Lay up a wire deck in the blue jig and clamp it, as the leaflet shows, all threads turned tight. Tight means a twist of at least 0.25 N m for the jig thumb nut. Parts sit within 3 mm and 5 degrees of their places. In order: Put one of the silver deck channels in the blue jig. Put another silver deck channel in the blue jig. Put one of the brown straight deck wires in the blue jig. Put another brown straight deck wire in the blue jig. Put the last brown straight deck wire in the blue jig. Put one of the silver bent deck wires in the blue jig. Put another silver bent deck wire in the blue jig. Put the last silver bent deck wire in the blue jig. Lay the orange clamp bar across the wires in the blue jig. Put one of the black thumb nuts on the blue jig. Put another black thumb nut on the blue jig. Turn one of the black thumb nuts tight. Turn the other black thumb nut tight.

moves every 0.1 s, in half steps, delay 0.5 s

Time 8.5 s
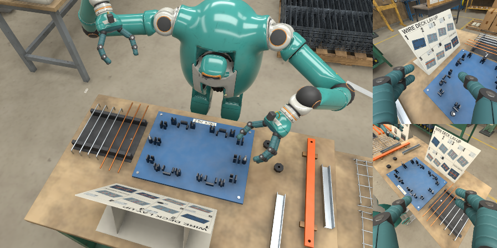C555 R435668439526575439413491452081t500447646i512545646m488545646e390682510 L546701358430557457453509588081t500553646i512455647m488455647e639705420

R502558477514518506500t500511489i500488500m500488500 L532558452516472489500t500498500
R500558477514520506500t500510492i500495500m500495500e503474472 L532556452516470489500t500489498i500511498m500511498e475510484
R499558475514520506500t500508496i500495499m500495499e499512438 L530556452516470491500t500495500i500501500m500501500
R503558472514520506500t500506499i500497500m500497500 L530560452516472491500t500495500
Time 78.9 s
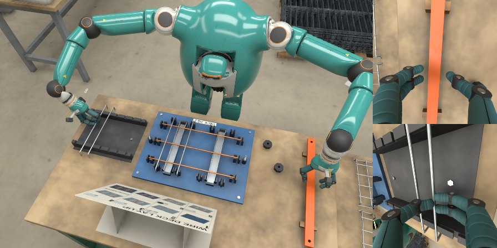C555 R388755430549586486417551523000t500490629i512507630m488507630e390678500 L611749353496599486404500526044t500531645i512470647m488470647e649680426

R560450484
R585466479
R599484475
R602494472
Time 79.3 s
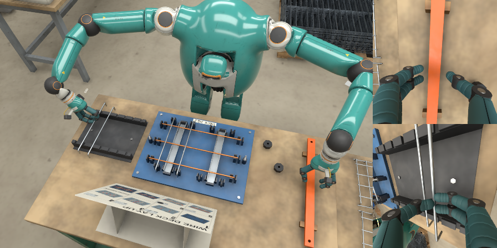C555 R388748430549586486417551523000t500491629i512507630m488507630e390673503 L611749353496599486404500526044t500531645i512470647m488470647e649680426

R604498471498500499500
R606498471e502496477
R605500473e502500470
R604500471
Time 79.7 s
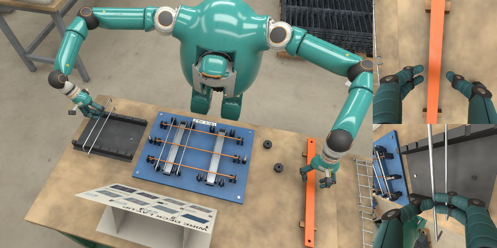C555 R402739426549586486417551523000t500491629i512507630m488507630e391669505 L611749353496599486404500526044t500531645i512470647m488470647e649680426

R602500472
R603500474
R603500474
R603500474
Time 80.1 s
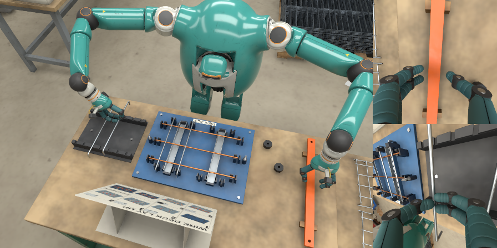C555 R422738421549586486417551523000t500491629i512507630m488507630e391669502 L611749353496599486404500526044t500531645i512470647m488470647e649680425

R604500471498500501500
R604498471e525512427
R605498473e531510423
R603500474e536510421
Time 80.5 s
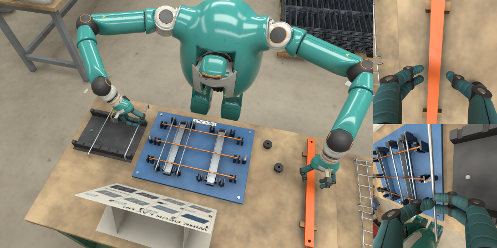C555 R445738415549586486417551523000t500491629i512507630m488507630e392672492 L611749353496599486404500526044t500531645i512470647m488470647e649680426

R605502473
R604498471
R600498472
R599500475
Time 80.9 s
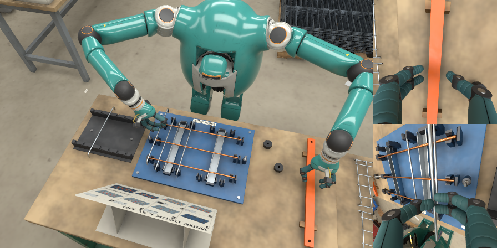C555 R467739410549586486417551523000t500491629i512507630m488507630e396676478 L611749353496599486404500526044t500531645i512470647m488470647e649680425

R589502477498500501500
R575506479
R554510485e540502464
R537512490
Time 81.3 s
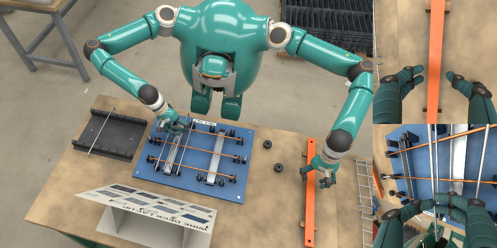C555 R492738403549586486417550523000t500491629i512507631m488507630e408679456 L611749353496599486404500526044t500531645i512470647m488470647e649680425

R519508495
hold
hold
hold
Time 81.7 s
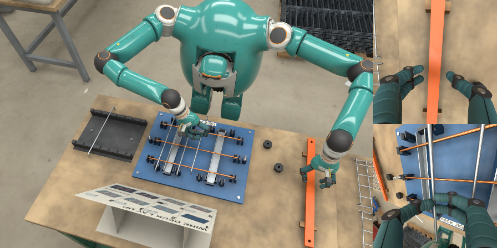C555 R510740398548587486417550523000t500491629i512507631m488507630e420681445 L611749353496599486404500526044t500531645i512470647m488470647e649680425

hold
R500512500499500496500
R500526500500500492500
R498532501
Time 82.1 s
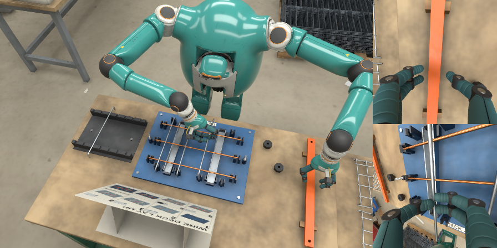C555 R514741397548586486417550523000t500491629i512507631m488507630e422681443 L611749353496599486404500526044t500531645i512470647m488470647e649680425

R498530501
R502528499
R502526499
R500522500t500516487m500487492
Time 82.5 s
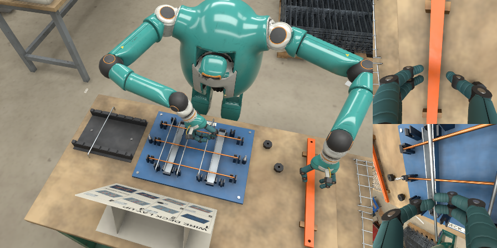C555 R514742397549586486417551523000t500491629i512507631m488507630e421682443 L611749353496599486404500526044t500531645i512470647m488470647e649680426

R500516500
R500512500
R500510500t500512491i500490494m500490494
R500508500t500504497i500496498m500496498
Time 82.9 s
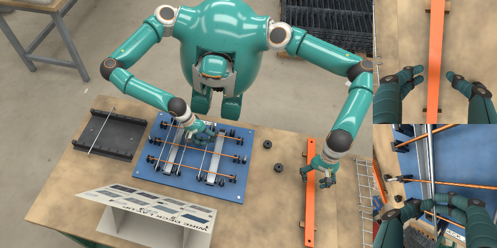C555 R514749397551585486419553523000t500491629i512507631m488507630e421687444 L611749353496599486404500526044t500531645i512470647m488470647e649680425

R500506500t500499500i500501500m500501500
Rt500498500i500502500m500502500
Rt500496500i500504500m500504500
Rt500495500i500505500m500505500
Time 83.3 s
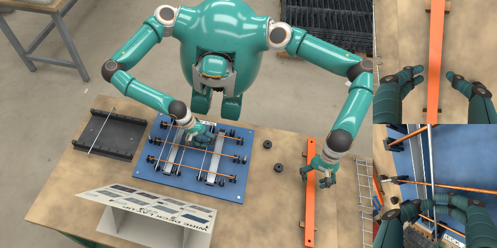C555 R514752397551585486419553523000t500491629i512507631m488507630e421689444 L611749353496599486404500526044t500531645i512470647m488470647e649680425

Rt500492501i500508500m500507500
Rt500496500i500506500
Rt500498500
R498496501
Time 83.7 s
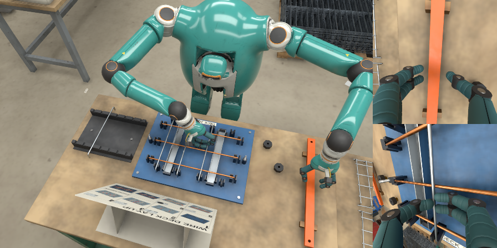C555 R514753397551585486419553523002t500489629i512508631m488508630e421690444 L611749353496599486404500526044t500531645i512470647m488470647e649680425

R490482503501500502500
R483464505501500504500
R475446507502500506500
R461442511502500508500
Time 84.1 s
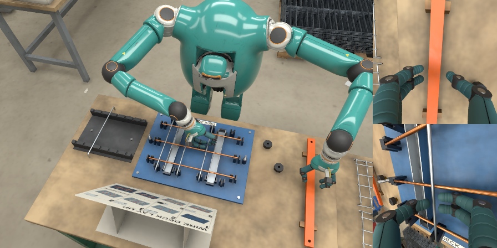C555 R514754397551585486419553523014t500483629i512514631m488514630e422690444 L611749353496599486404500526044t500531645i512470647m488470647e649680425

R434456518505500511500
R411476524506500513500
R400488528504498513500e449468556
R393496527504498513500e450472559
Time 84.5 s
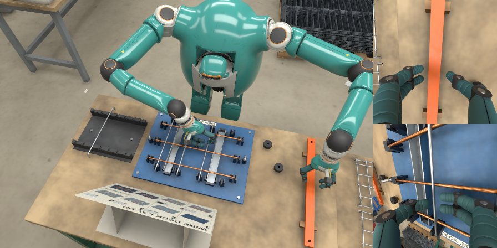C555 R512750398550585486418552523016t500483629i512516631m488515630e420687445 L611749353496599486404500526044t500531645i512470647m488470647e649680425

R393500527506500513500e455476562
R396502529506500513500e459480561
R395498527504500513500e463478562
R396502529506500513500e467482561
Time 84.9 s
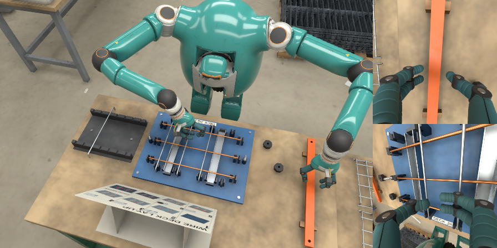C555 R499741402543589488414545525016t500483629i512516631m488515630e413679451 L611749353496599486404500526044t500531645i512470647m488470647e649680426

R395498527504500513500e471480562
R395498527504500513500e477480558
R396500529506500513500e481482557
R397500526504500513500e484484554
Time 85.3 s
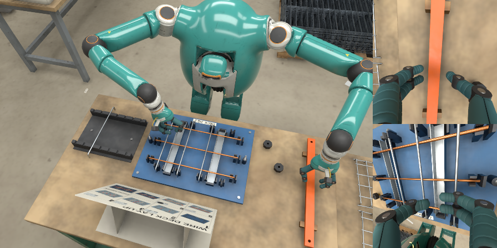C555 R473740408534594491410535525016t500483629i512516631m488515630e400672468 L611749353496599486404500526044t500531645i512470647m488470647e649680425

R393500525504500513500e487484551
R394502529506500513500
R395498527504500513500
R397500526504500513500
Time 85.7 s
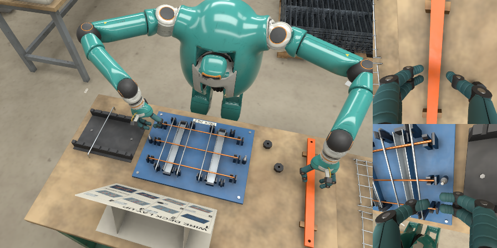C555 R453740414526596493407527526016t500483629i512516631m488515630e396669478 L611749353496599486404500526044t500531645i512470647m488470647e649680426

R395502527504500513500
R401506525504500513500
R413514524504500513500
R431522519503500512500
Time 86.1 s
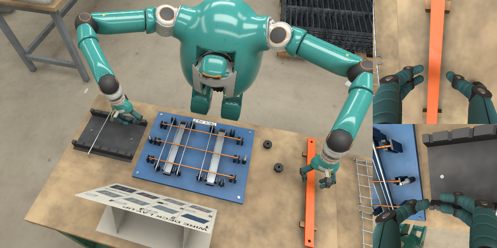C555 R427740420516599496405516526016t500483629i512516631m488516630e393665492 L611749353496599486404500526044t500531645i512470647m488470647e649680426

R457528510502500508500
R479532506502500506500
R492522502
hold
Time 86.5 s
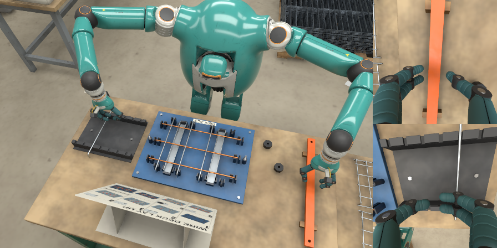C555 R405741426507600498404507527016t500483629i512516631m488516630e392664499 L611749353496599486404500526044t500531645i512470647m488470647e649680426

hold
hold
hold
R499514498
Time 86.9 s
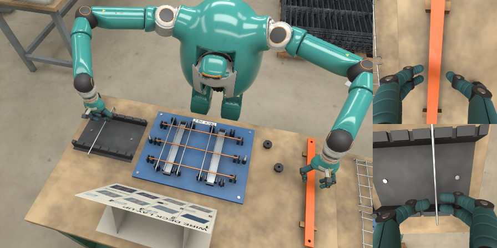C555 R397747428501600500404501527016t500483629i512516631m488516630e391666499 L611749353496599486404500526044t500531645i512470647m488470647e649680426

R499526496
R499530498
R500528500e501506487
R500522500
R500512500t500505500i500496500m500496500
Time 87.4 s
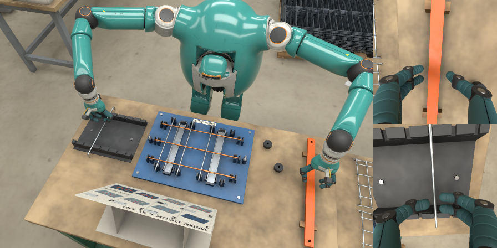C555 R397748428501600500404501527016t500483629i512516631m488516630e391666499 L611749353496599486404500526044t500531645i512470647m488470647e649680426

R500508500i500495500
R500506500t500505500i500495500m500496500
Rt500504500i500495500m500495500
Ri500495500
